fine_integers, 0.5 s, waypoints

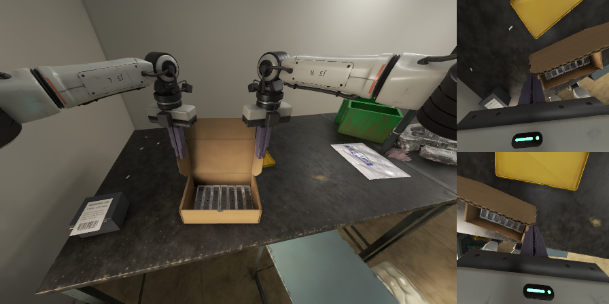R 565 -108 218, -1 0 -100, 25 -97 0, 2. L 566 160 217, -1 1 -100, -27 -96 0, 2. Base. Head 0 37. Camera 157 0 530, 80 0 -60, 0 -100 0
56549,-10850,21820,-31150,-4016,134,218,56633,15980,21694,-31090,4224,186,221,0,0,0,-10,6400

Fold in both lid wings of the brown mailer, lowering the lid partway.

55248,-9296,21302,-31384,998,-1209,393,55354,14422,21178,-31382,-876,-1288,399,-2,3,3,2,6401
